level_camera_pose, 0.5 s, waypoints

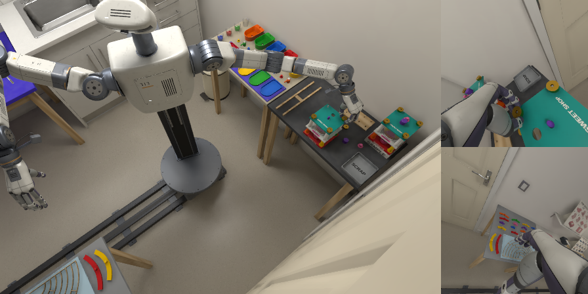R -673 872 312, 0 100 0, 30 0 -95, 96, tips 15 -12 123, 21 106 124, 4 106 125, -13 107 122, -28 104 102. L 529 1112 729, 0 100 0, -57 0 82, 16, tips 17 -30 124, 24 -62 126, 6 -60 125, -10 -43 56, -22 -42 51. Base. Camera 1276, -5 88 47, 100 6 0
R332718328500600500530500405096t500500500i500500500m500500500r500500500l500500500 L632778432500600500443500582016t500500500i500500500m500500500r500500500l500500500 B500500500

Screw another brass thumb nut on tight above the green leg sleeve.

L632778432500600500459500591001t498477492i497515495m500510496
